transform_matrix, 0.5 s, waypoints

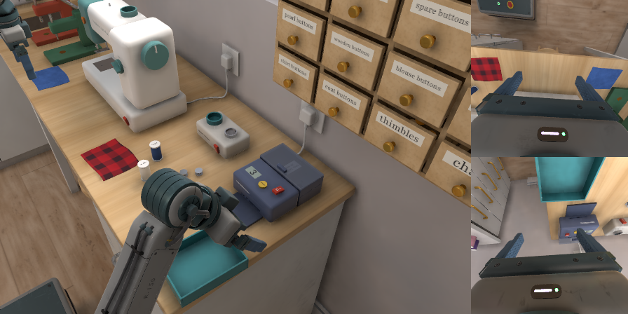R 618 -384 143, 60 1 -80, 0 100 1, 110. L 451 378 195, 0 0 -100, 0 100 0, 110. Camera 349 -729 729, 44 58 -68, 80 -60 0
right matrix: -0.802 -0.002 0.597 0.618 0.002 1.000 0.006 -0.384 -0.597 0.006 -0.802 0.143; gripper: 0.110
left matrix: -1.000 0.000 -0.002 0.451 0.000 1.000 0.002 0.378 0.002 0.002 -1.000 0.195; gripper: 0.110

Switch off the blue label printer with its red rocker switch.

right matrix: -0.849 0.005 0.529 0.753 0.004 1.000 -0.003 -0.314 -0.529 0.000 -0.849 0.146
left matrix: -1.000 0.000 0.000 0.450 0.000 1.000 0.000 0.379 0.000 0.000 -1.000 0.195
